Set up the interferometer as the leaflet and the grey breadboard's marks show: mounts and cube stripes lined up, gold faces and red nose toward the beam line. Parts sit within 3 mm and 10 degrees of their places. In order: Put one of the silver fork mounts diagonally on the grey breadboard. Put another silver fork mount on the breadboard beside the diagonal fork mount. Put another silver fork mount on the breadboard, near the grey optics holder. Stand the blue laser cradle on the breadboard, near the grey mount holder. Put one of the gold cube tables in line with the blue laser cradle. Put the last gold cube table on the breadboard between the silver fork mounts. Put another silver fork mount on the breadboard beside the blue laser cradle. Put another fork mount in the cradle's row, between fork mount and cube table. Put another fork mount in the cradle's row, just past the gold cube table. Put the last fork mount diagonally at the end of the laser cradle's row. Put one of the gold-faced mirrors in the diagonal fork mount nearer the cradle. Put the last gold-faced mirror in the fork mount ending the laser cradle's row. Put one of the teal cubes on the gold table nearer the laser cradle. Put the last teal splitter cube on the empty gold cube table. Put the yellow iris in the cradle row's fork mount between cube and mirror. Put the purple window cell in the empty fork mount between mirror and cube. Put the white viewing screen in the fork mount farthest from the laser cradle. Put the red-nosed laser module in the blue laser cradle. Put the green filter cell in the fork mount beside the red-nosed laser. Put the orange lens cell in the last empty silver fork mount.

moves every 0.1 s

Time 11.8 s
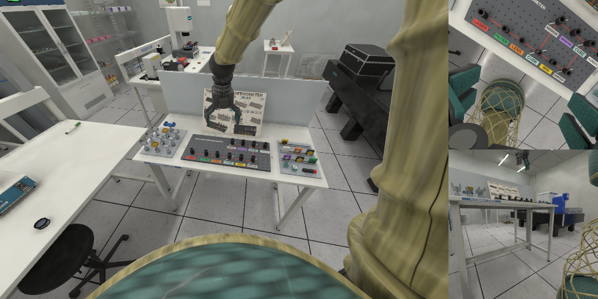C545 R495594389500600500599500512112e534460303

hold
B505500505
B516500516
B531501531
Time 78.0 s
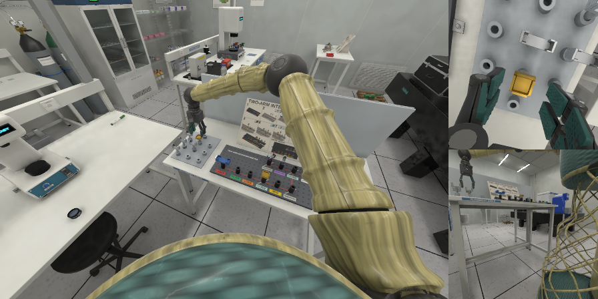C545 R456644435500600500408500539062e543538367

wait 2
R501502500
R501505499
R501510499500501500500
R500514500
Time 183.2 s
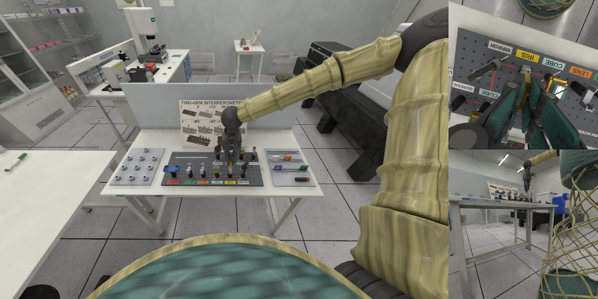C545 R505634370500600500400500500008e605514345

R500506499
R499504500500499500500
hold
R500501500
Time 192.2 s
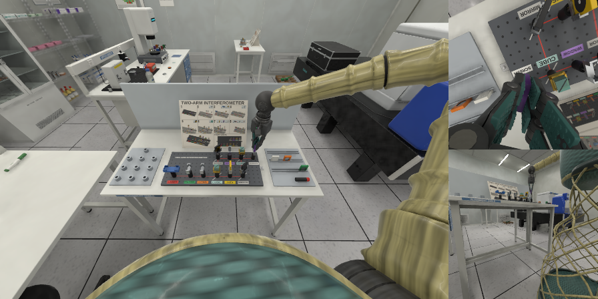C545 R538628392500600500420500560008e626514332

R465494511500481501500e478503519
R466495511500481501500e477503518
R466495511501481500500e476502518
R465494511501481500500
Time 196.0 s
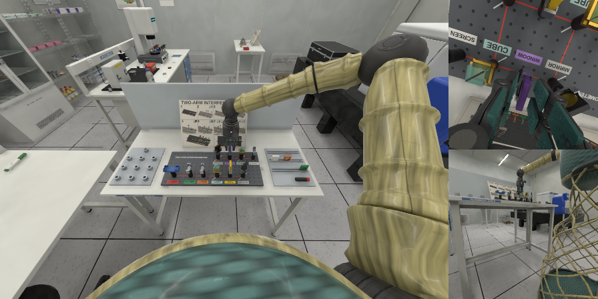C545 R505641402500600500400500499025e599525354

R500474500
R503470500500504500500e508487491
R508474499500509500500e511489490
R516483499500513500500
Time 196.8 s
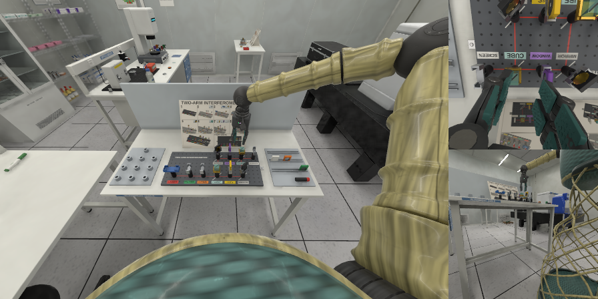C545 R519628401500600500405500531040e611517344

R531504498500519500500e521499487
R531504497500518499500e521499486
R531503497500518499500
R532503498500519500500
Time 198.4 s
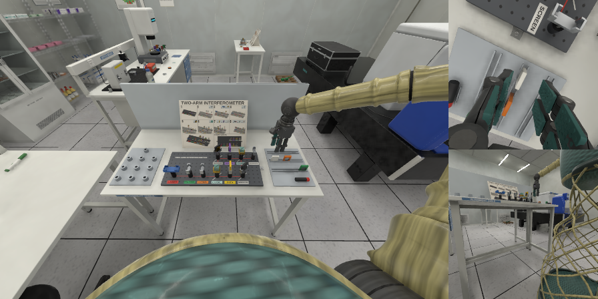C545 R570639398499600500484500599040e640521322

R503526500500512500500e498509508
R501523499500507500500e496508509
R500518499e496505508
R499511499e498504505
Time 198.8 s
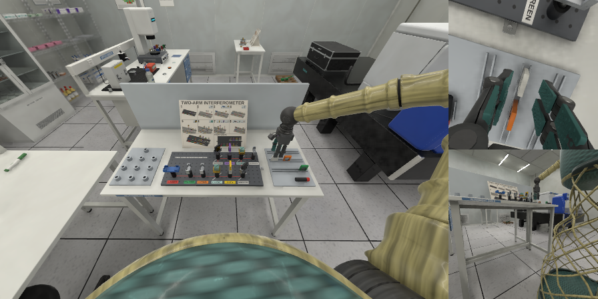C545 R572651398500600500500500600040e639524325

Re499502502
hold
hold
hold
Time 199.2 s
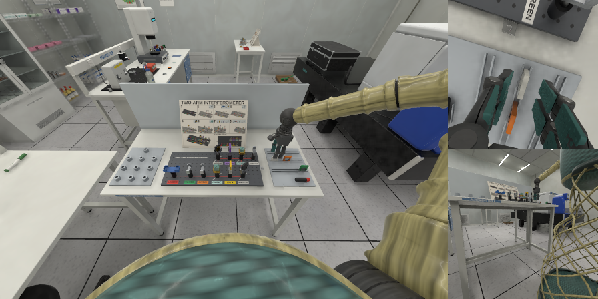C545 R572652398500600500500500600040e639524326

R500503500
R500507500
R500513500
R499517500
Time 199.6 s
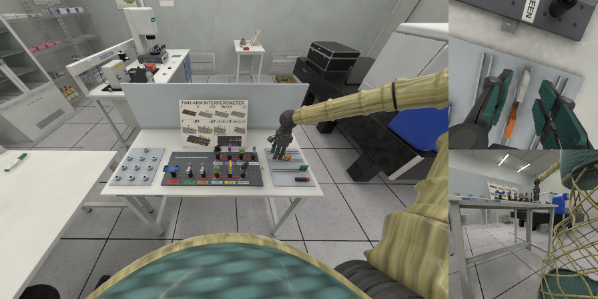C545 R572655398500600500499500600040e638525327

R499515500
R500509500
R500503500e501504501
Re502503500
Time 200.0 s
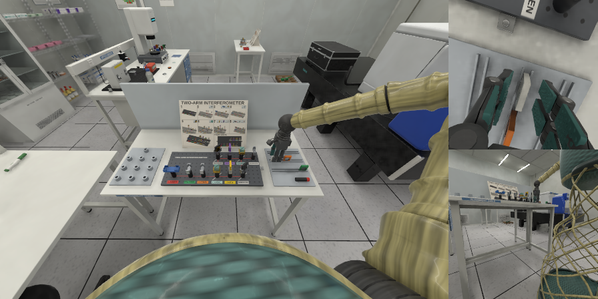C545 R572659398500600500499500600040e637527329

hold
R499500500500500500460
hold
hold
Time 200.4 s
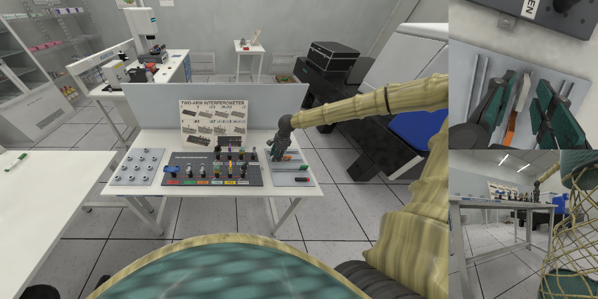C545 R572660398500600500499500600032e638528329

hold
hold
hold
R500498499
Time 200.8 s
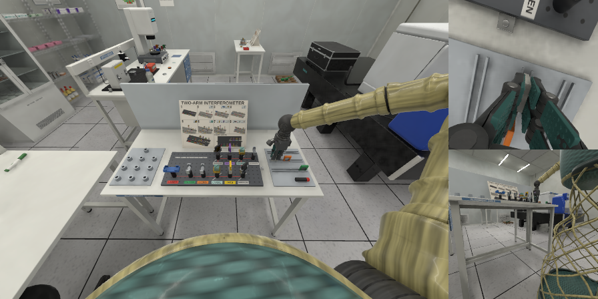C545 R572660398500600500499500600008e638528329

R500493499
R499487499
R499482500500499500500
R499478500500497499500
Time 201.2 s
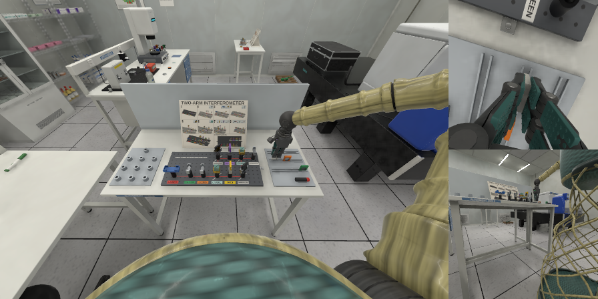C545 R572654398500600500498500600008e639526327

R499480499500492499500e506496491
R499482500500488500500e507499491
R500483500500485500500e506498492
R499480500500482500500e505496492
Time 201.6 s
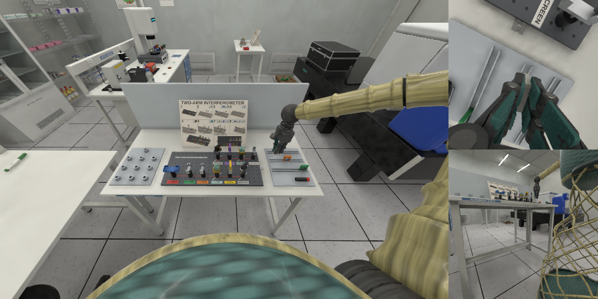C545 R572645398500600500479500598008e641524323

R496479500500481500500e505497493
R493479500500481500500
R491481501500481500500
R489482502499480500500
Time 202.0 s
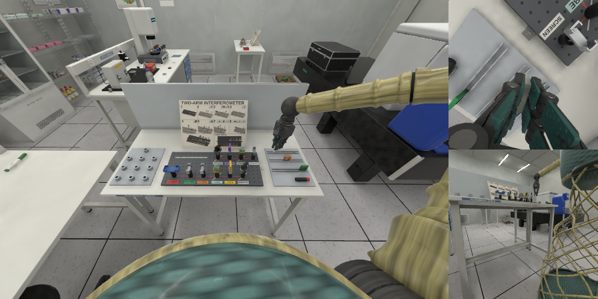C545 R569637398500600500452500588008e642522321

R486484502500480500500
R483487502500481500500e494498505
R481489502500481500500e493499507
R481491502500481500500e492499508
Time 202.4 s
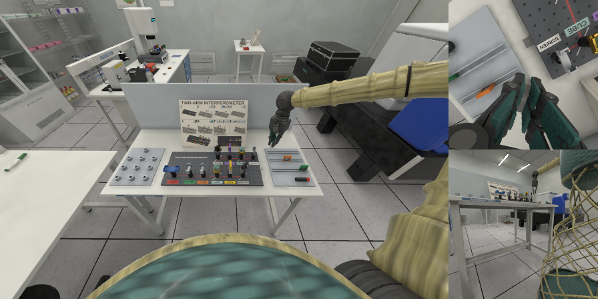C545 R562631399500600500428500570008e639521323

R480491502500481500500e491498508
R480492502500481500500e491499509
R480492502500481500500
R480493502500481500500
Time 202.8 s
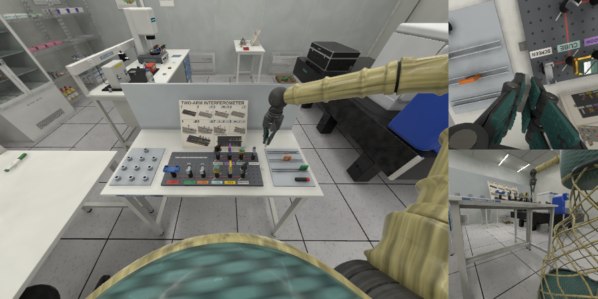C545 R554628400500600500411500546008e635520327

R480492502500481500500
R480493502500481500500
R479495502500480501500e490502510
R480500502500481501500e492505510
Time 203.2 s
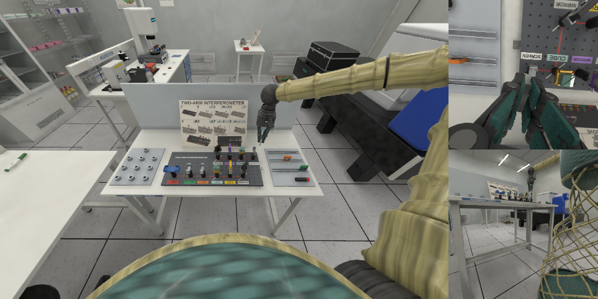C545 R545626401500600500402500519008e631519331

R484505502501483500500e492506510
R489510502501486500500
R493513501500491500500
R497515500500495500500
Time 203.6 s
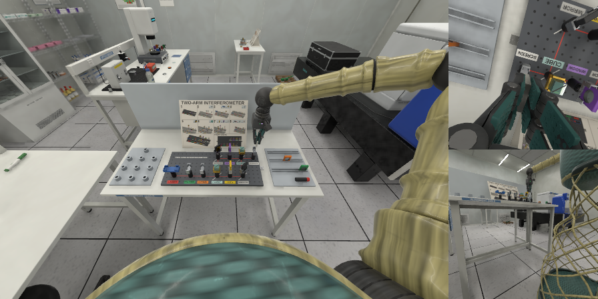C545 R541631402500600500400500501008e627521335

R499515499
R500513500
R500508500
R499504500
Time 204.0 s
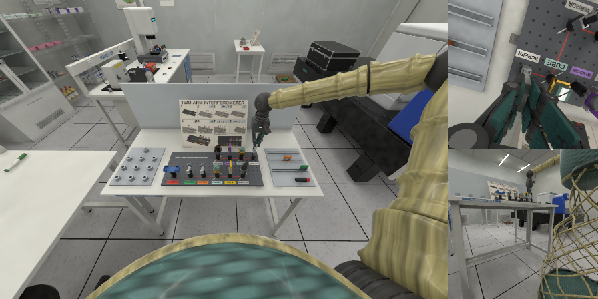C545 R541635402500600500400500500008e626523336

R499502499
R499502499
hold
R500500500
hold
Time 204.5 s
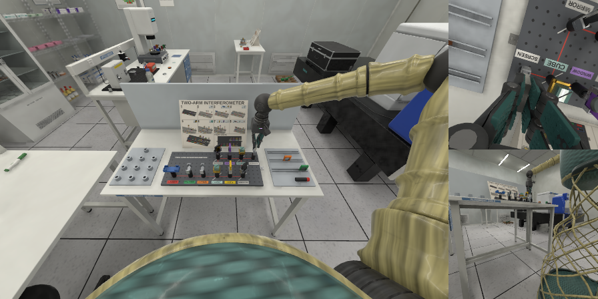C545 R541636402500600500400500500008e626523337

hold
R500502500500499500500
R500505499
R500508499
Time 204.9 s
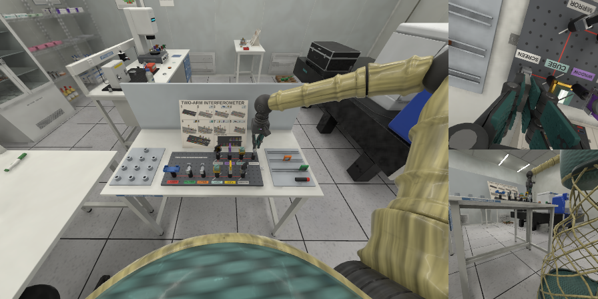C545 R541638402500600500400500499008e626524337

R500508500
R500508500e500506503
R499508500e501507503
R500508500
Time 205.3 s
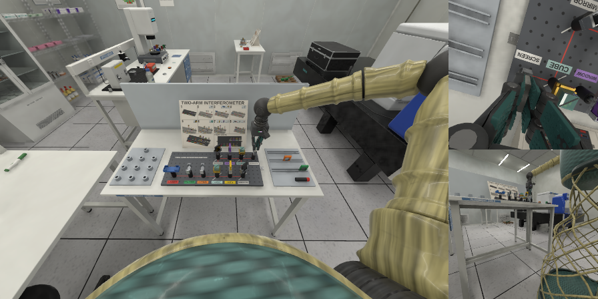C545 R541641402500600500400500499008e626526338

R500507499
hold
hold
hold
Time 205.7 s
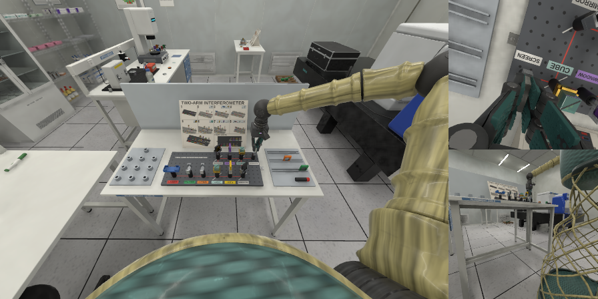C545 R541643402500600500400500499008e626527339

R500501500500500500517
hold
hold
hold
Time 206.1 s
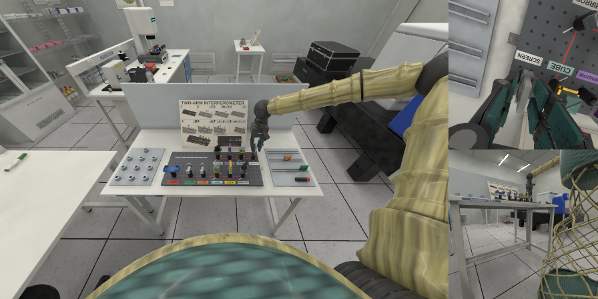C545 R541643402500600500400500499025e626527339

R499496500
R499490500
R499482500500500500525
R500473499500501500500
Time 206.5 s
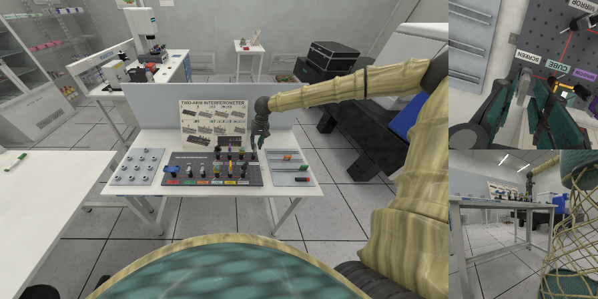C545 R541639402500600500400500499025e626525338

R504470496499505500500
R509474493499509500500e511491486
R516484489498513500500e516496484
R523493485497516500500e520499481
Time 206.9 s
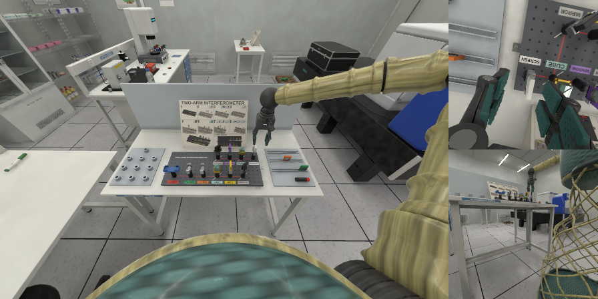C545 R546628398499600499401500515050e631521331

R528499482497518500500e523502479
R529502481497519500500
R529503481497519501500
R529504481497519501500
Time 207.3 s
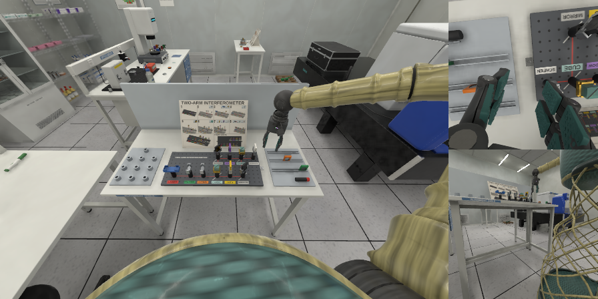C545 R559629390497600495409499542050e642522321

R528504481497518501500
R528503481498518501500e526512473
R529503481498519501500e527515471
R529503481498519501500e527516469
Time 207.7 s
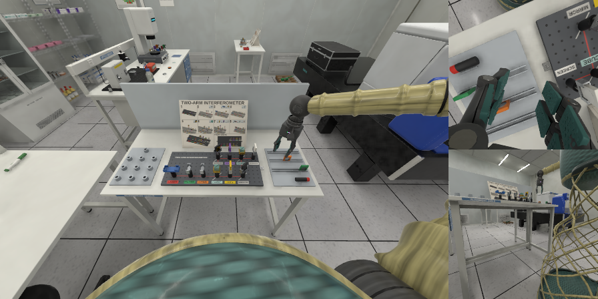C545 R572631382493600493424499566050e654527309

R529503481498519501500
R528504481498518501500
R529503481498518502500
R529503480498519502500
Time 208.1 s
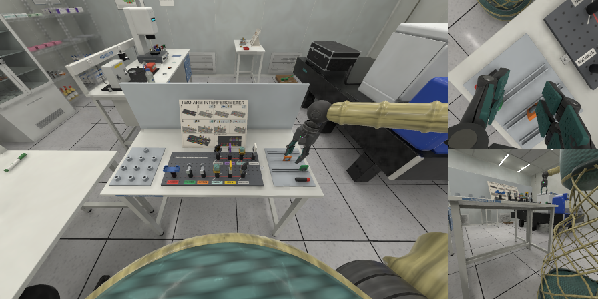C545 R583632375489599493442499582050e666536294

R529504481498519502500e525537462
R528506482498518501500e525545460
R526511483498518501500
R522518485498518502500e517560465
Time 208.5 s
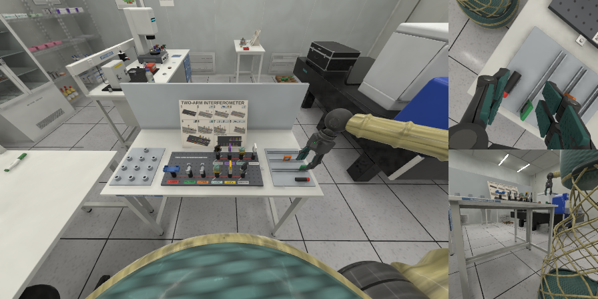C545 R597636366483598495471500596050e677556276

R516524489499518502500
R510529494499518502500
R504530498499515501500
R500529499500511501500
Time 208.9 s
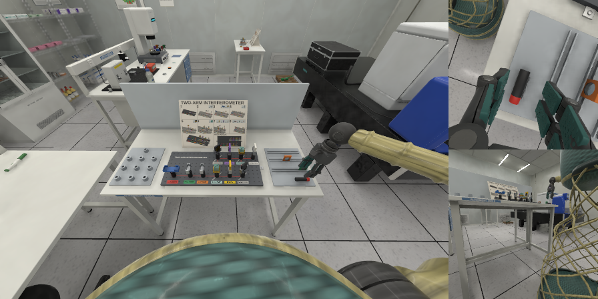C545 R600649364479598499495500600050e679574267

R498523500500507500500
R498518499
R499510500
hold
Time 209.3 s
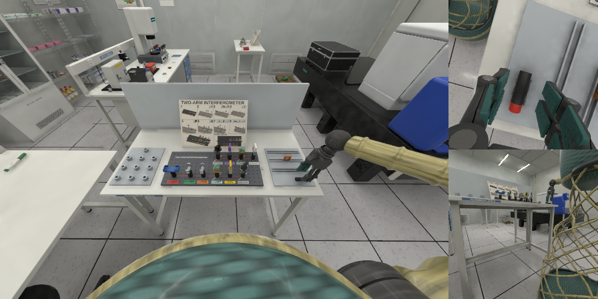C545 R601655364479598499499501600050e680573268

R500500500501500500500
hold
hold
R499503499
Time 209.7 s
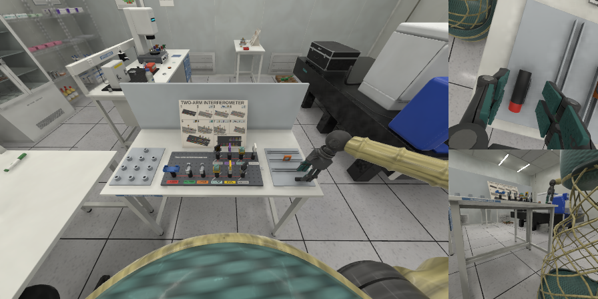C545 R600655364479598500499500600050e680574267

R499507499
R499512499
R499515500
R499513500
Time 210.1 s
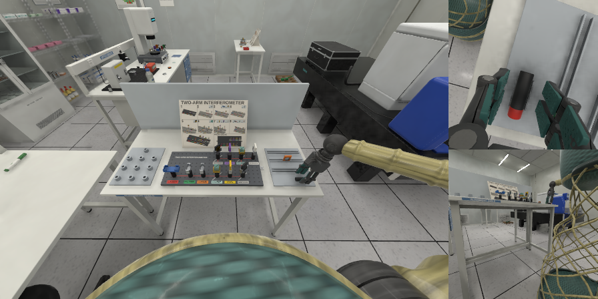C545 R600661364479598500499500600050e679571269

R499509499
hold
R500500500
R500499501500500500460
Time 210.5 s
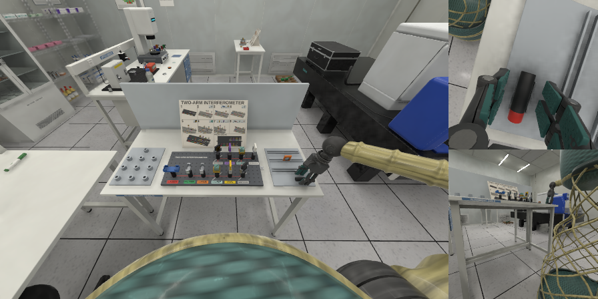C545 R601663364479598500499500600050e679570270

R499499500500500500460
R499499500500500500460
R499500499500500500473
R499499499
